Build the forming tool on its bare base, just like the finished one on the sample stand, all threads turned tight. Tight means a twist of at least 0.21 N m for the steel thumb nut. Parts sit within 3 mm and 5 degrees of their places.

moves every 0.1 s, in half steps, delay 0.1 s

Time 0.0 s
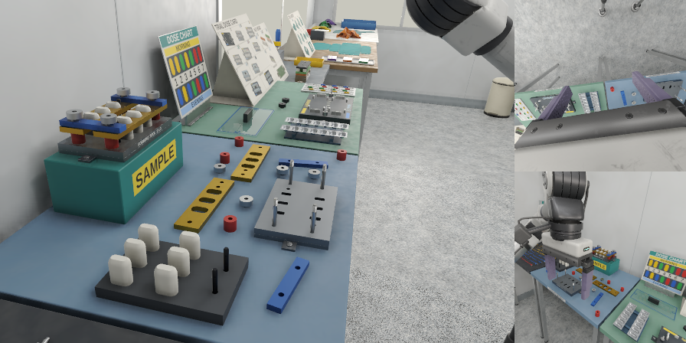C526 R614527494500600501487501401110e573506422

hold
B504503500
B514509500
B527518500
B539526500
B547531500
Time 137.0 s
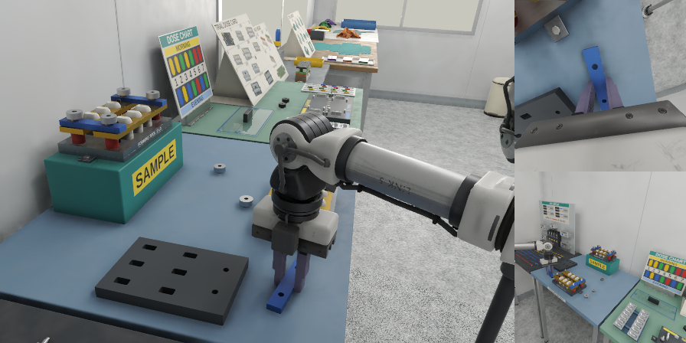C526 R518606373500600500592500460021e592550320

R500466506500508500500
R502450525500532500500
R504444545500558500500
R505442566500582500500
R506442576500596500500
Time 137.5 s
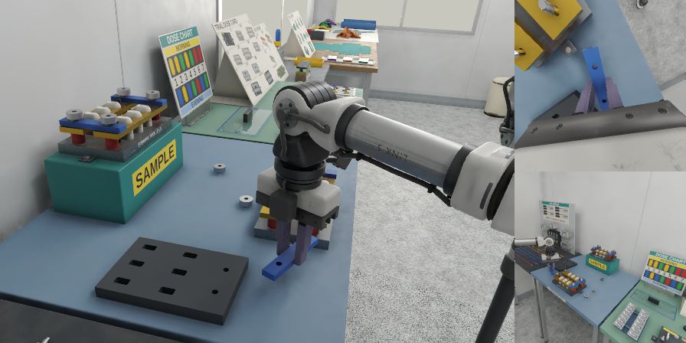C526 R519596380499600500576501435021e589545321

R508444582500600500500
R507446580500598500500e446474528
R506452570500588500500e455458529
R504462558500574500500e462464527
R503486541500554500500
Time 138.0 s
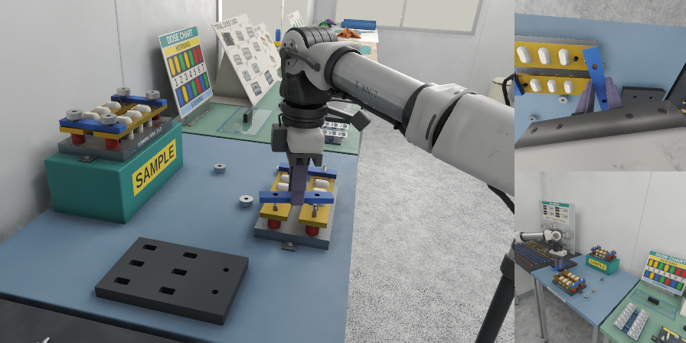C526 R520582400499600500502500400021e576538328

R503510528500536500500
R501524515500518500500
R500524506
R500514500
hold
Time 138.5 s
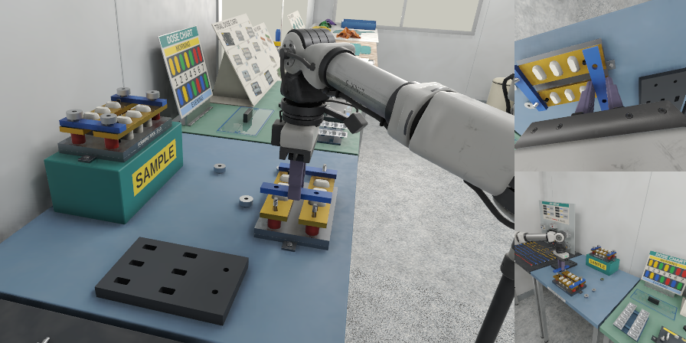C526 R521585405499600500479500402021e571538330

hold
hold
R500506500501500497500
R502512499
R500518500
R500520500
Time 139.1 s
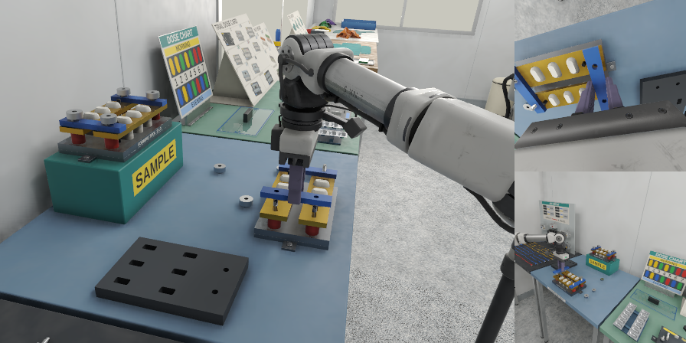C526 R521587405500600500479501402021e571540330

R501520502
R498518501
R499510498
R501504497
hold
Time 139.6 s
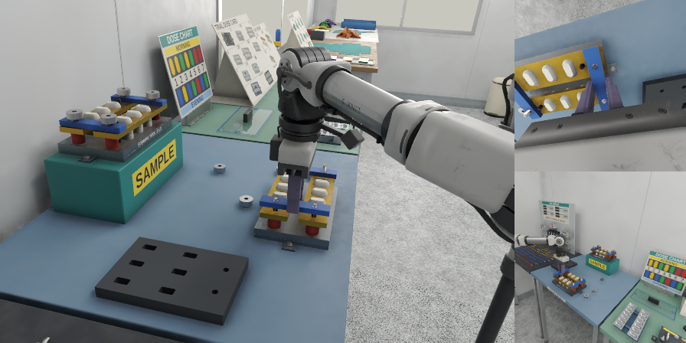C526 R521591405500600501479501402021e571542330

R503500501
hold
R501500502
R499502503
R498502501
R499502498
hold
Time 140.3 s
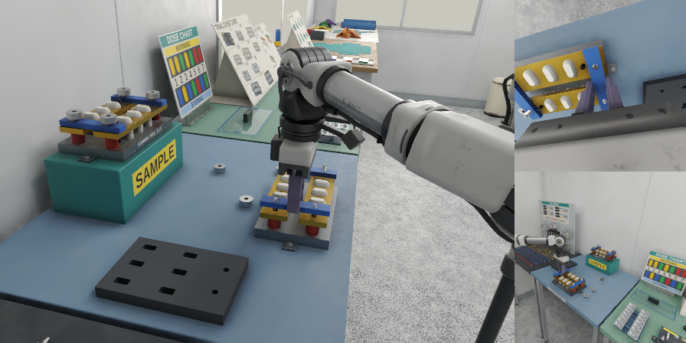C526 R521591405500600500479500402021e571542330

R501502497
R500502500
hold
R501502502
hold
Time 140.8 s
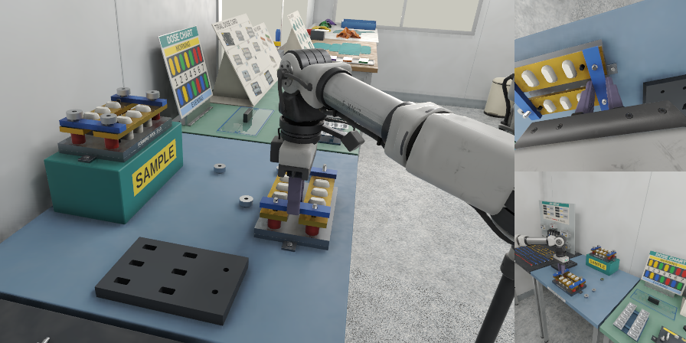C526 R521591405500600501479501402021e571542330

R500500500
hold
R500504500
R500508500
R500510500
R500508500500502500513
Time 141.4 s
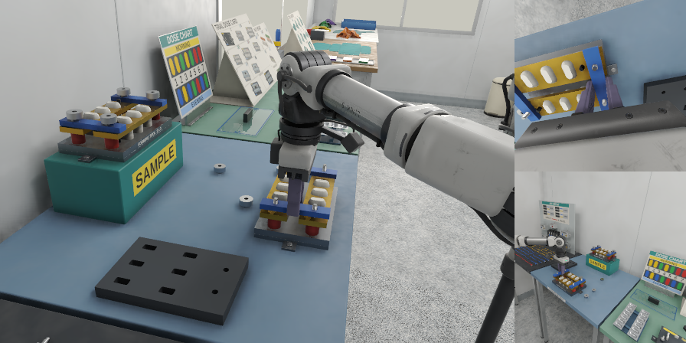C526 R521592405500600500479500402021e571543330

hold
R500502500500500500500
hold
hold
hold
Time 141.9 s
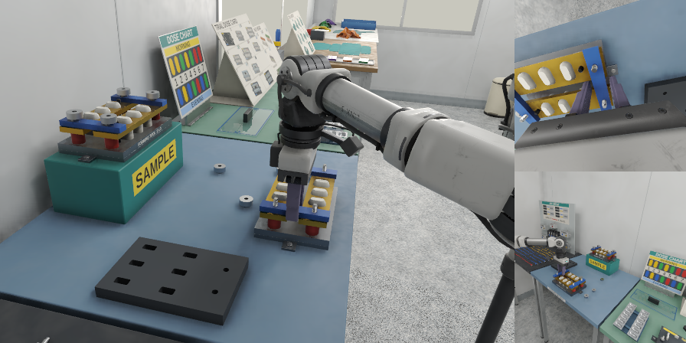C526 R521594405500600500479500402034e571543330

R500484500
R497468503500494500504
R490456514500476500500
R479456526500456500500
R467474540500432500500
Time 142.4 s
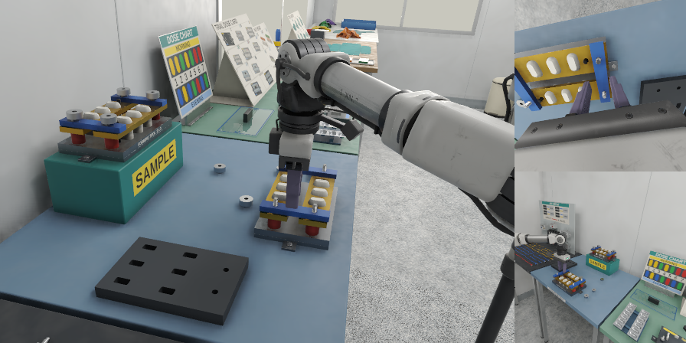C526 R519587407500600501490501401034e570540331

R457496550500412500500
R453510555500402500500
R453510557500400500500
R453510557500402500500
R455510557500404500500
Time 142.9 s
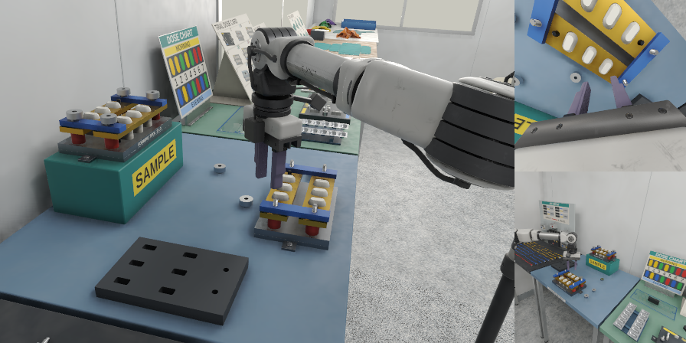C526 R508586420500600501565500424038e558532342

R458518552501410502500
R465526543501424502500
R478540528500448500500
R488548516500472500500
R496544506
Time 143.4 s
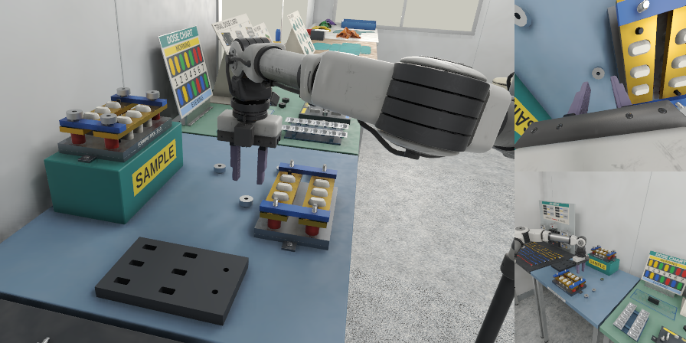C526 R499593431500600501598500479038e548529354

R499530503501498502500
R500514500
hold
hold
hold
R500516500
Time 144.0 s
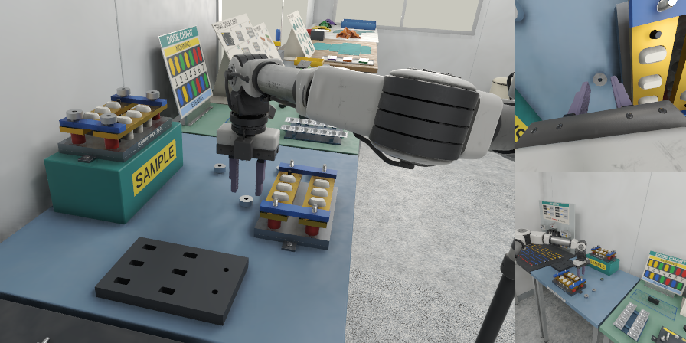C526 R499598431499600501598501481038e547532354

R500530500
R500534500
R500528500500500500462
R500518500
hold
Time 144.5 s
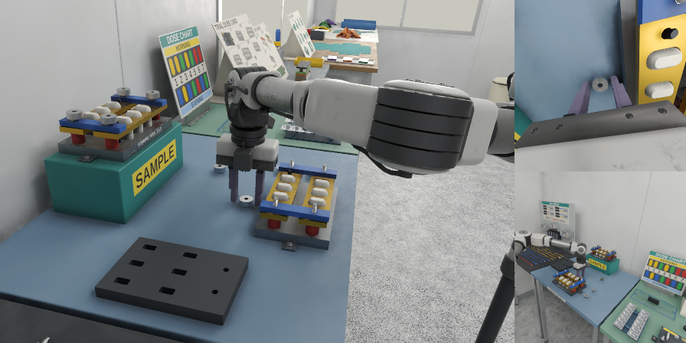C526 R499605431499600501598501481038e546535354

hold
hold
hold
hold
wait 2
R500484500500498500500
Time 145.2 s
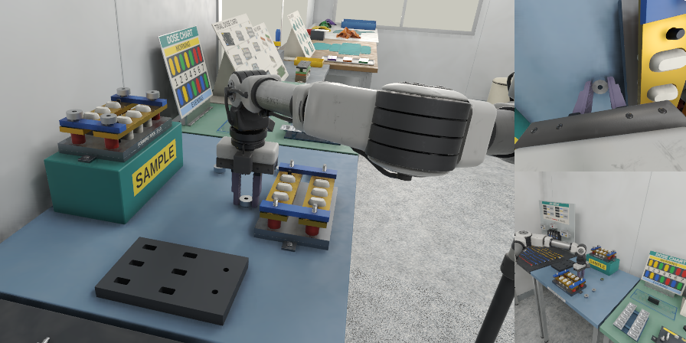C526 R499605431499600501598501481027e546536354

R503466501500490500500
R510456505500462500500
R518458511500434500500
R523464518499412498500
R525470519499400498500
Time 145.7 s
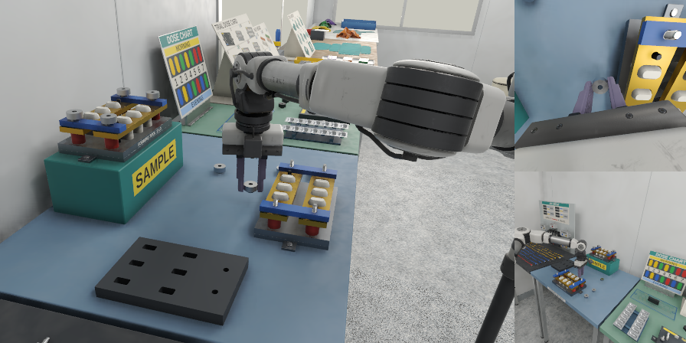C526 R501597433499600501599501514027e547530354

R525474519500396500500e505472509
R527474519500396500500e504484505
R527474519500396500500e499498503
R527474519500396500500e497496505
R528476520500394500500e496500506
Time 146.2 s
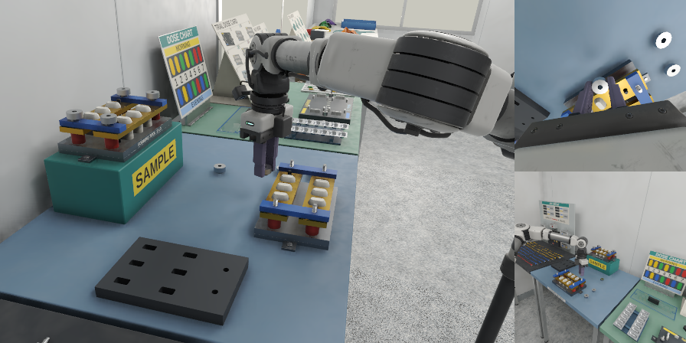C526 R508590438499600501547500588027e548524356

R526474521500394500500e496496508
R525474519500396500500e494502508
R527474519500396500500e497496509
R527476519500394500500e492506509
R527474519500394500500e495494512
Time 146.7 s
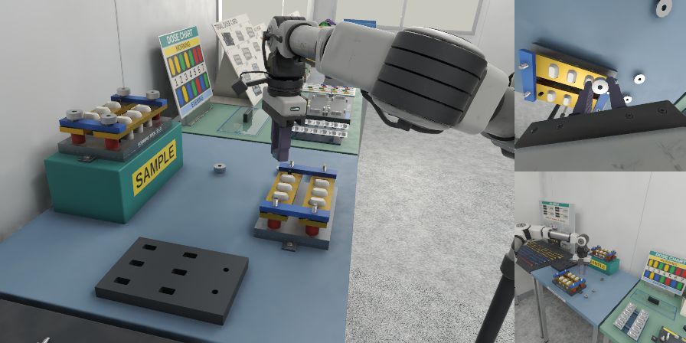C526 R515583443499600500457499590027e547524358

R525476519500398500500e493498511
R523480518500406500500e495494512
R519500513500426500500e497494509
R513520508500448500500
R508530506500472500500
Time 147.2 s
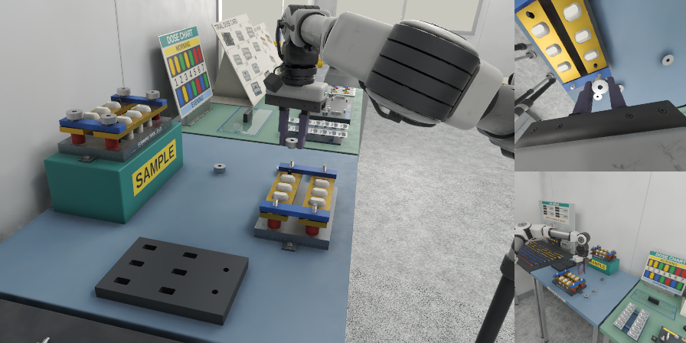C526 R521580448499600500405499532027e546522360

R503526501
R500516500
hold
R500500500
hold
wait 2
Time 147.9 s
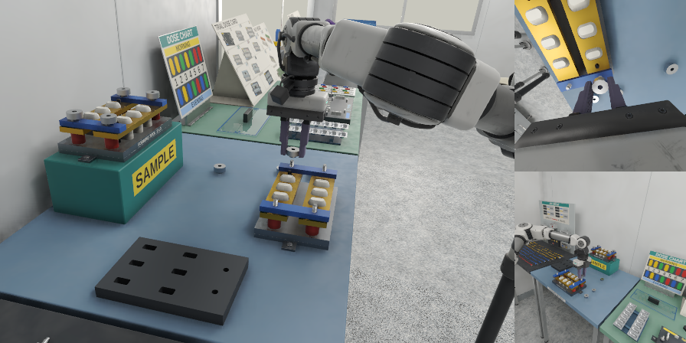C526 R522585448499600500403499524027e546523360

R500506500
R500512500
R500516500
R500516500
R500516500
R500514500
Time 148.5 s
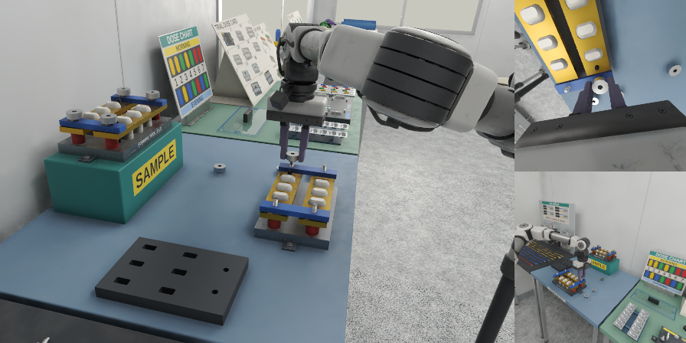C526 R522587448499600500403499524027e545524360

hold
hold
R500502500499546498500
R500502500499594498500
R500502500500616500500
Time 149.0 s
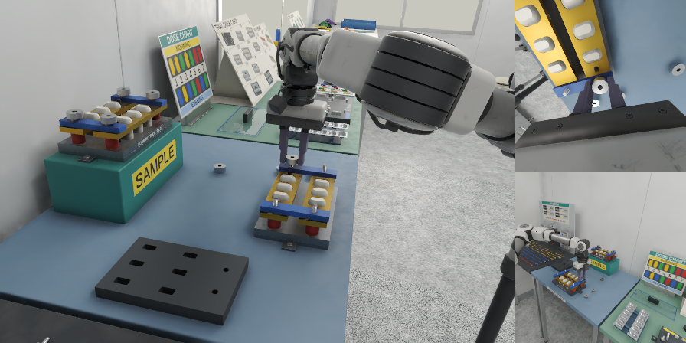C526 R522589448499600500406499535027e545526360

R500502500500616500500e490542495
R500502500499616498500
R500502500499616498500
R500502500499618498500
R500502500500618500500
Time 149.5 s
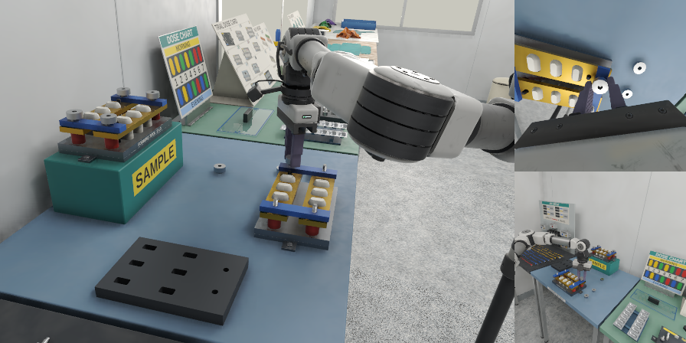C526 R522589448499600500482500598027e542534360

R500502500500616500500
R499502503499616498500
R499502503499616498500e492532502
R499502503500616500500
R500502500500616500500
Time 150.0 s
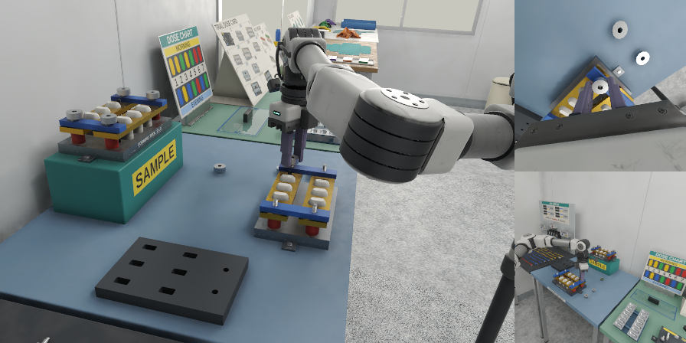C526 R522589448499600500577500564027e541541360

R500500500500616500500
R500500500500618500500e502492499
R500500500497618499500
R500500500498616501500
R500500500500616500500
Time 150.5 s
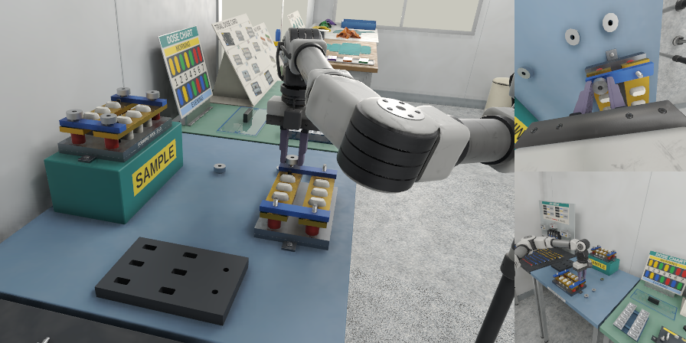C526 R522589448499600500594501465025e541543360

R500500500499616498500e498510501
R498500501499616498500e502484499
R498500501499616498500
R498500501500616500500
R498500501498616501500
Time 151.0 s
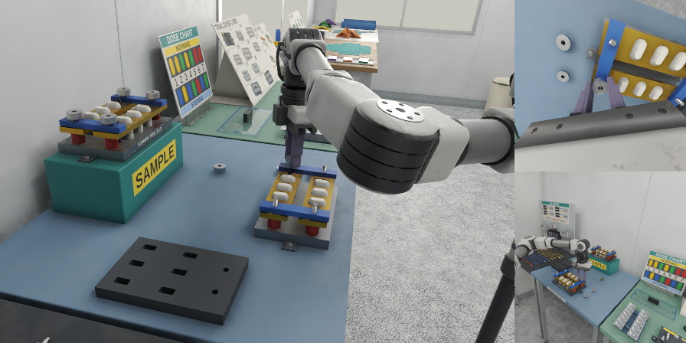C526 R522589448499600500517500401025e541544360

R498500501498616501500e501486502
R498500501500616500500e503480501
R499500503500610500510
R499500503498570501508
R499500503498528501500
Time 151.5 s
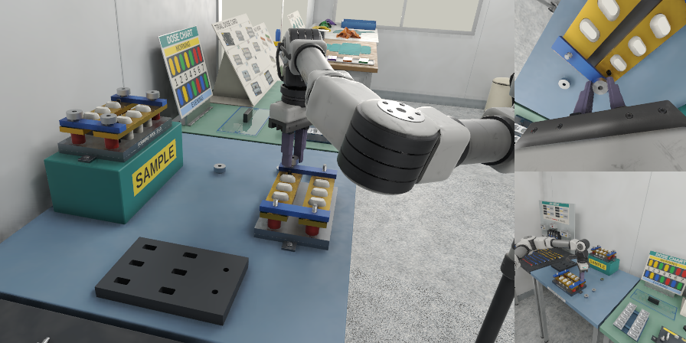C526 R522589448499600500424500435025e541544360

hold
R500500500500500500500
R500500500
hold
hold
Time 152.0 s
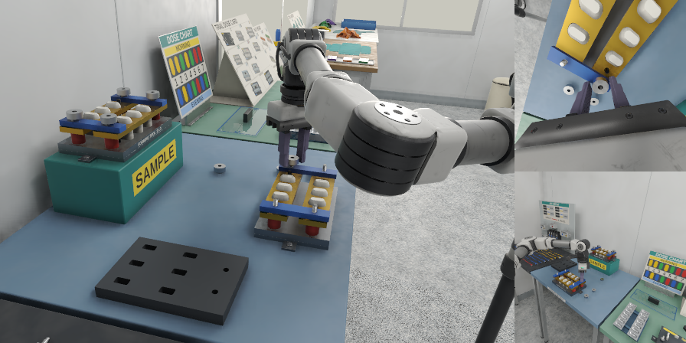C526 R522589448499600500417499444033e540544360

R500500500500452500500
R500500500500406500500
R499500498500386500500
R500500500500384500500
R500500500501384502500
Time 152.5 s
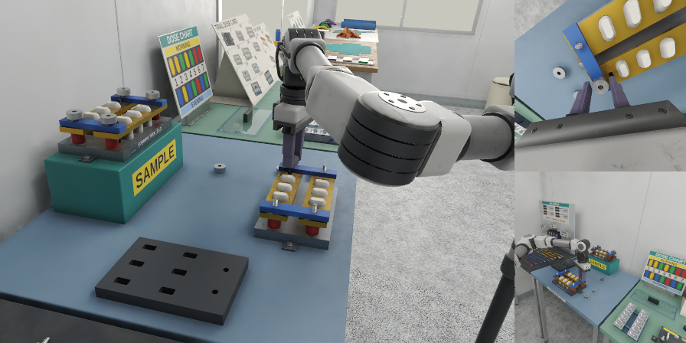C526 R522589448500600500466500406033e541541360

R500500500501384502500
R502500499500384500500
R500500500502384499500
R500500500501384502500
R500500500501384502500
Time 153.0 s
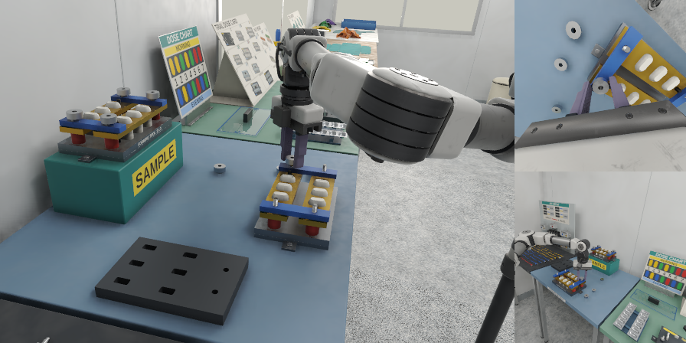C526 R522589448499600500564500423033e542534360

R500500500500384500500
R500500500502384499500
R500500500500384500500
R500500500501384502500
R500498500501384502500e503494501
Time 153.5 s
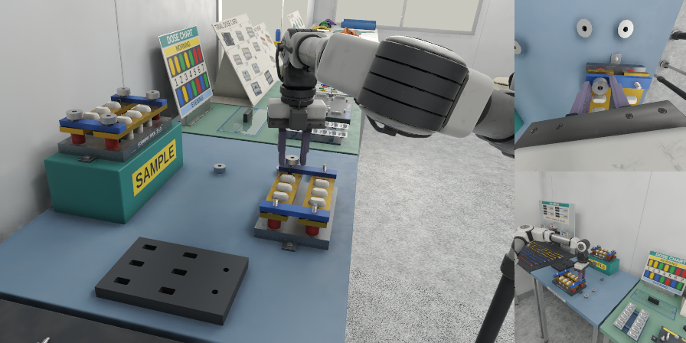C526 R522589448500600500598501517033e544526360

R502500499500384500500
R500500500500384500500e497506499
R500500500501384502500e498506501
R500500500501384502500
R500500500500382500500e500502500
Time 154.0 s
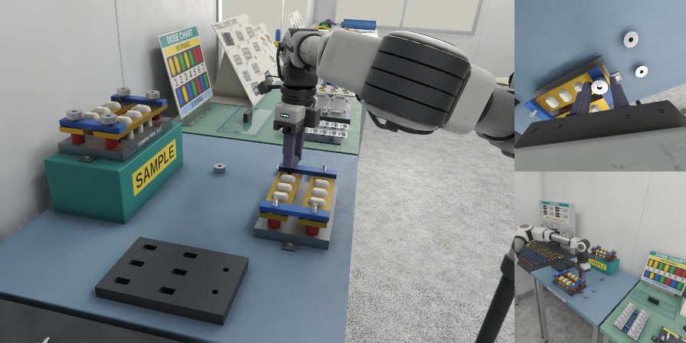C526 R522589448499600500535500594033e545525360

R500500500500382500500e498504501
R500502500500384500500e500498500
R500500500501384502500e500500500
R500498500501384502500e501498502
R500500500500384500500
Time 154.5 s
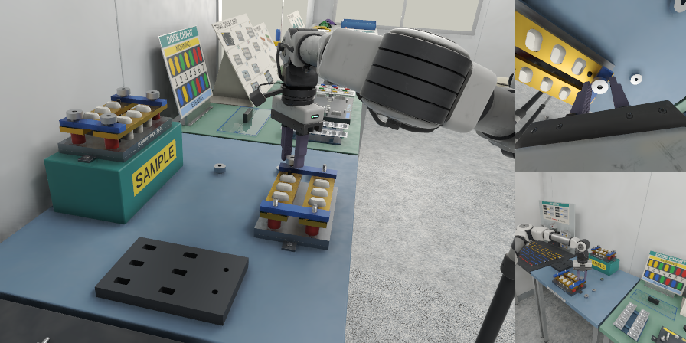C526 R522589448499600500436499576033e545524361

R499500498500390500467
R500500500500424500500
R500500500500462500500
hold
hold
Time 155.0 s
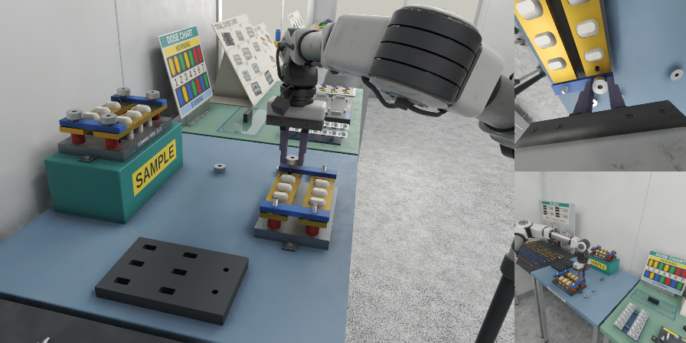C526 R522589448499600500402499519026e547519362

R500500500500500500500
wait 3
R500500500500546500500
R500500500500594500500
R500500500500616500500e487542492
R500500500500616500500
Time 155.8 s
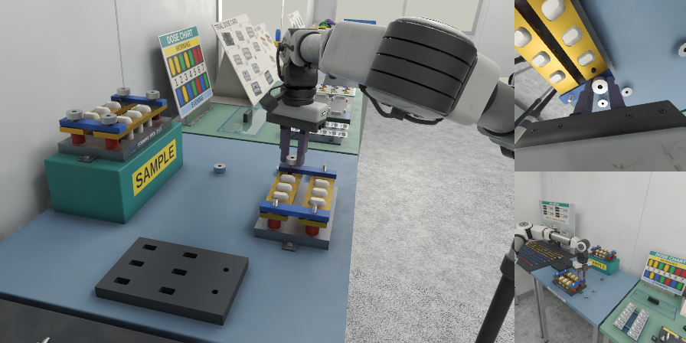C526 R522589448499600500419499558025e546522361

R500500500500616500500
R498500501499616498500
R498500501499616498500
R498500501500616500500e491536499
R498500501500616500500
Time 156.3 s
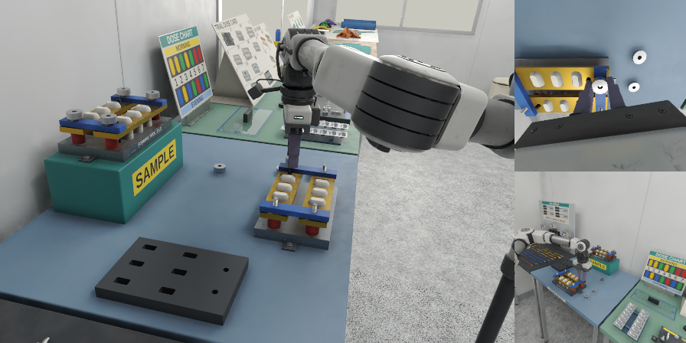C526 R522589448500600500509500600025e543531360

R498500501500616500500
R499500503500616500500
R499500503500616500500
R499500503500616500500
R499500503500616500500e493528504
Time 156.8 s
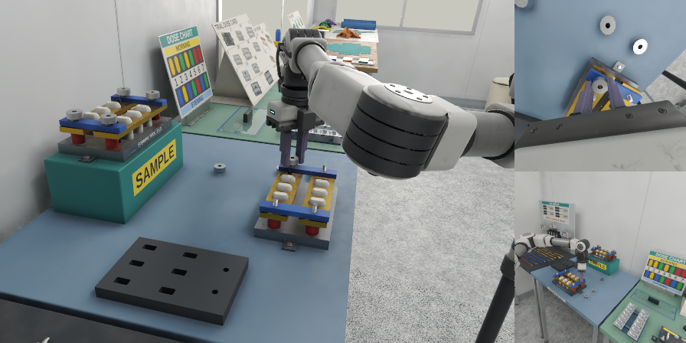C526 R522589448499600500591501542025e542538359

R499500503500618500500
R499500503500618500500
R501500502499616498500
R501500502497616499500e496500508
R501500502498616501500e501486502
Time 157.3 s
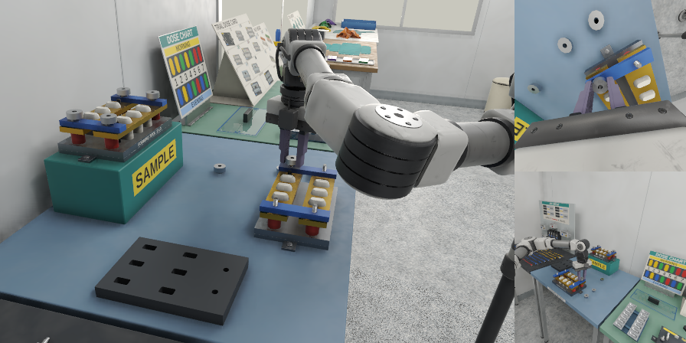C526 R522589448499600500582501443025e540545360

R501500502499616498500
R501500502499616498500
R501500502499618498500e497510503
R501500502499618498500e501486502
R503500501500616500500
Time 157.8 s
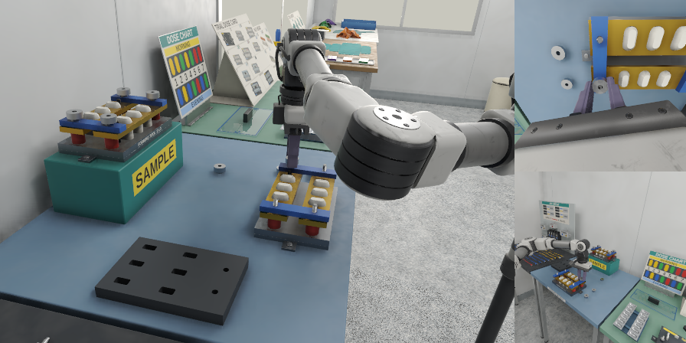C526 R521589448499600500491500400025e540545360

R503500501500616500500
R503500501497610499510
R502500499498570501508
R500500500500528500500
hold
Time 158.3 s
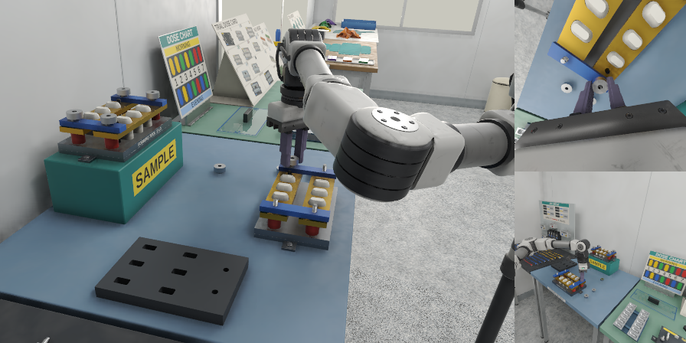C526 R522590448499600500420499440028e540546360

R500500500
hold
hold
hold
R500500500500452500500
R500500500500406500500
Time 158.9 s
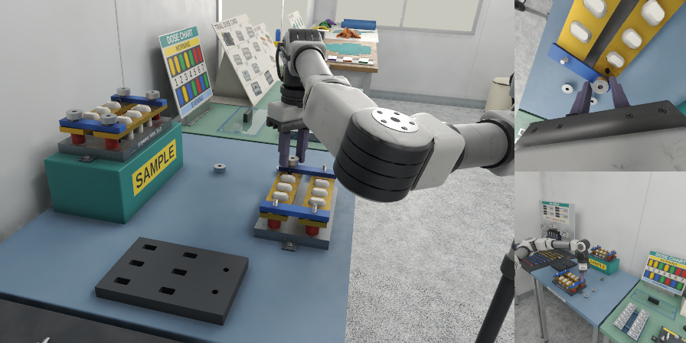C526 R522590448499600500420499440033e540546360

R500500500500386500500
R500500500500384500500
R500500500500384500500
R500500500501384502500
R500498500501384502500
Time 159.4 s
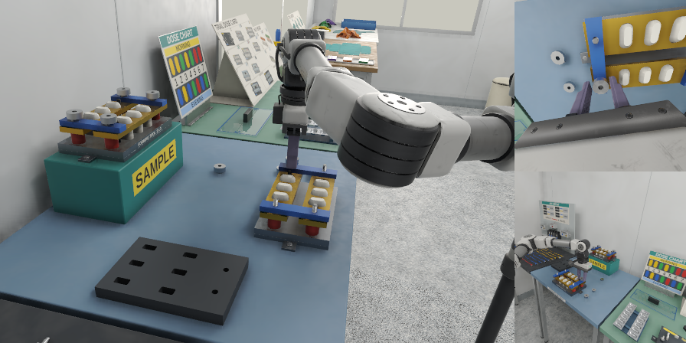C526 R522590448500600500502500400033e541541360

R500498500500384500500
R500500500500384500500
R500502500501384502500
R502500499501384502500
R500500500503384501500
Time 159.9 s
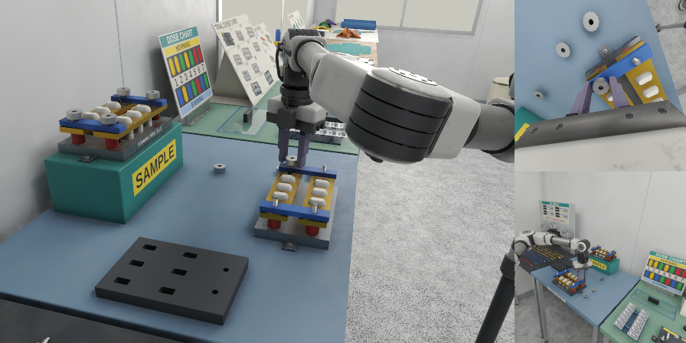C526 R522590448499600500587501451033e542534360

R500500500502384499500
R500500500500384500500
R500500500500384500500
R500500500501384502500e505482503
R500498500501382502500e502496499
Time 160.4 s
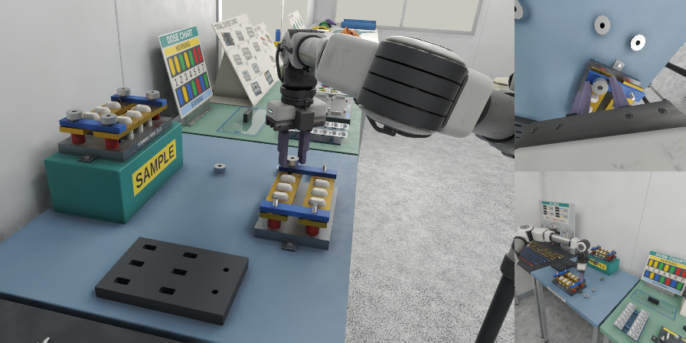C526 R522590448499600500586501551033e545525361

R500500500500382500500
R500500500500384500500e499504498
R500500500501384502500e499504498
R500500500501384502500e502496499
R500500500500384500500e499502498
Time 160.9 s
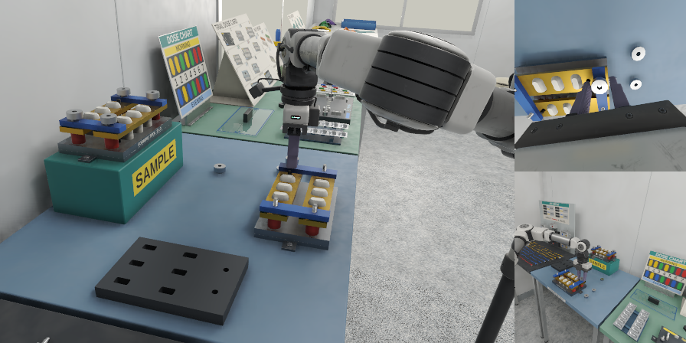C526 R522590448499600500498500600033e545525361

R500500500500384500500
R500500500500384500500e500500500
R500500500500384500500e498504501
R500500500500390500467
R499500498500424500500
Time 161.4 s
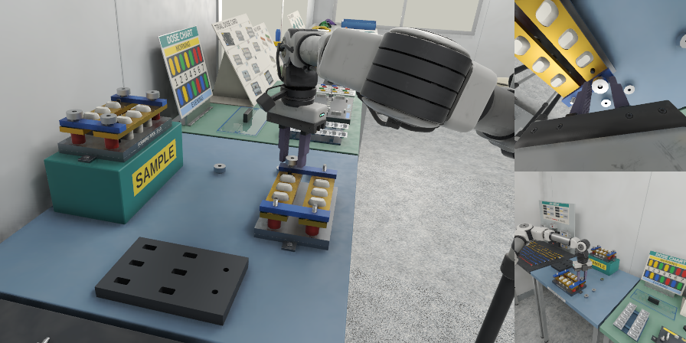C526 R522589448500600500413500548033e545524361

R500500500501462502500
R500500500500488500500
hold
hold
hold
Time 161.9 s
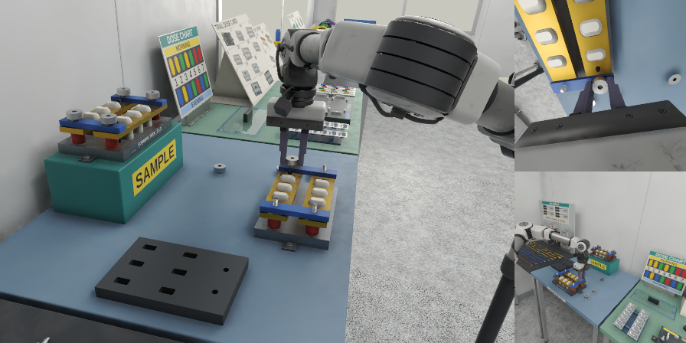C526 R522590448499600500401499514025e546521361

hold
R500500500500546500500e493522498
R500500500500592500500
R500500500500614500500
R500500500500616500500
R500500500500618500500e489536499
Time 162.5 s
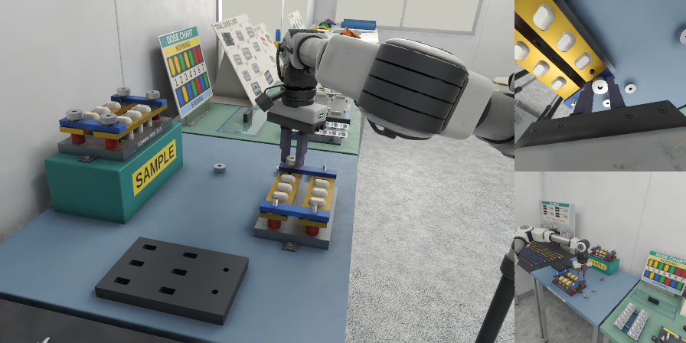C526 R522590448499600500428499569025e544527360

R500500500497616499500
R500500500497616499500
R498500501500616500500
R498500501500616500500e492532502
R498500501500616500500
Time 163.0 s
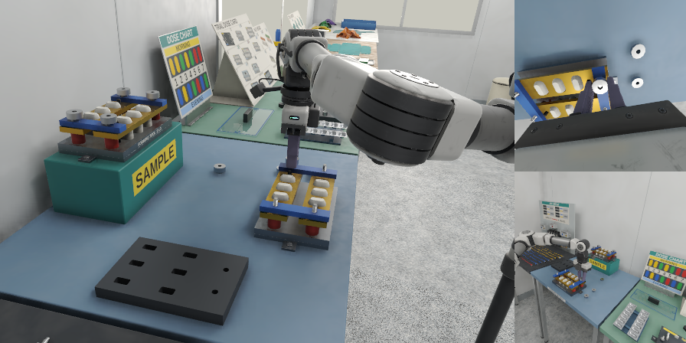C526 R522590448499600500524500597025e542535359

R499500503500616500500
R499500503500616500500
R499500503499618498500
R499500503497618499500e492526507
R499500503500616500500
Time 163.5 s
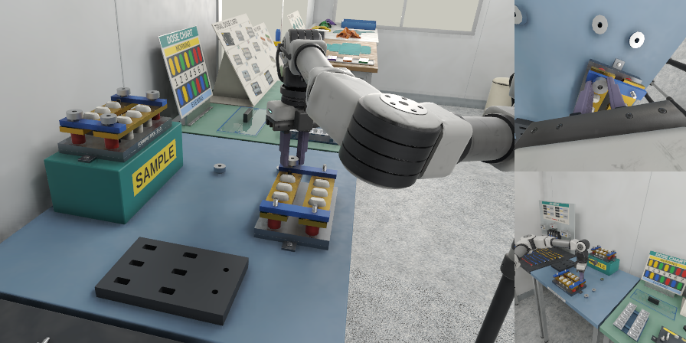C526 R522590448499600500596501527025e541541360

R501500502500616500500
R501500502499616498500e501492497
R501500502499616498500e502484499
R501500502499616498500
R501500502499618498500
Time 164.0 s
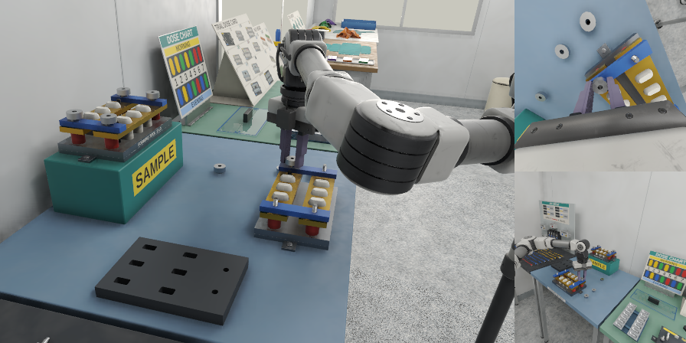C526 R522590448499600500572501431025e541543360

R501500502499618498500
R501500502499616498500e502484499
R501500502497616499500
R501500502497616499500
R501500502499616498500
